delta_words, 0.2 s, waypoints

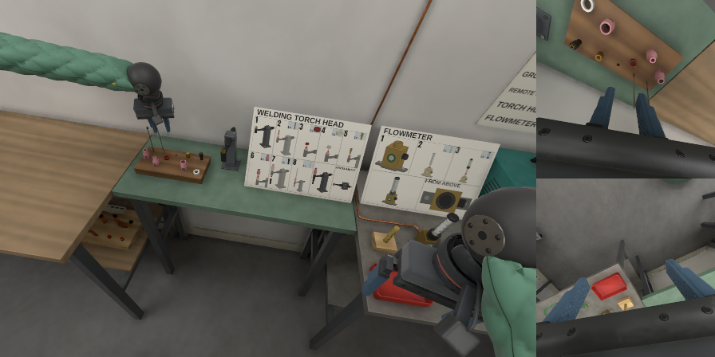R 253 391 121, 0 100 0, -92 0 38, 110. L -320 564 728, -4 97 23, -98 1 -20, 31. Base. Camera 1604, 7 73 68, 100 -10 0

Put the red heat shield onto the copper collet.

R right 1 down 1 L left 10 down 80 away 10 cw 1 B500500501
